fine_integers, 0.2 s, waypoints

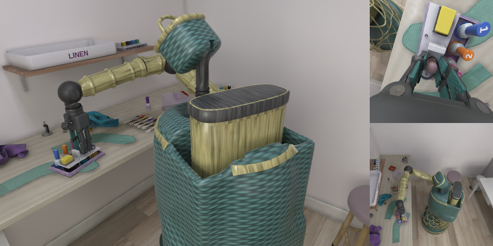R 447 340 69, 0 0 -100, 82 57 0, 29. Base. Camera -613 392 597, 81 -40 -42, -46 -89 -4
44669,33950,6912,14586,27773,-44,2921,0,0,0

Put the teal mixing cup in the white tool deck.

44671,33726,9196,14586,27766,-54,2918,1,0,-3
